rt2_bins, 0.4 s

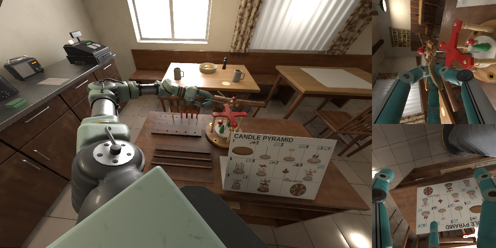R 403 -205 391, 0 0 -100, 0 100 0, 142, tips 0 -82 147, 71 41 147, -71 41 147. L 563 395 288, 69 -66 -28, -58 -29 -76, 0, tips 0 10 147, 5 -5 146, -6 -4 146. Base. Head 48 44. Camera 80 62 668, 48 53 -70, 74 -67 0

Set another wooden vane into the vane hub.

0 128 128 128 128 128 128 0 128 128 128 128 128 128 128 128 128 128 128 128 128 128 128 255 128 128 128 128 128 128 128 128 128 128 128 128 128 128
